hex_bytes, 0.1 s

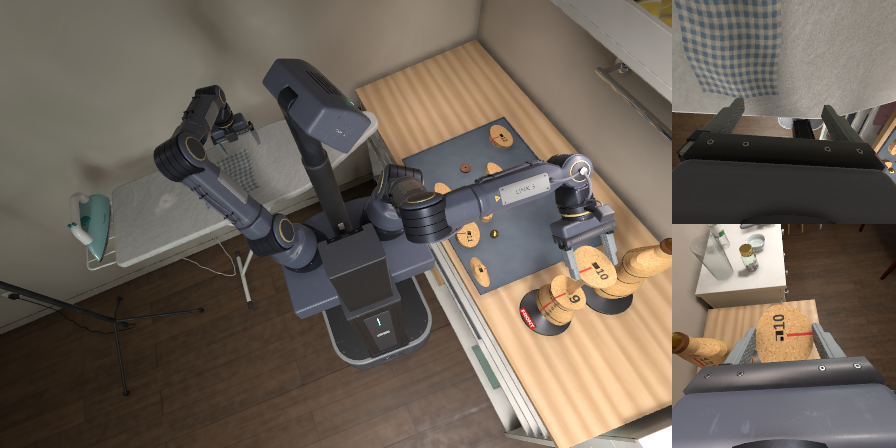R 406 871 296, 26 64 -72, -94 0 -34, 76. L -513 959 829, 0 100 0, 95 0 32, 110. Base. Camera 1260, -17 87 46, 98 19 0

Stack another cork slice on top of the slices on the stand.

7CD7FF8388008008005AF800800800800800800000800800800
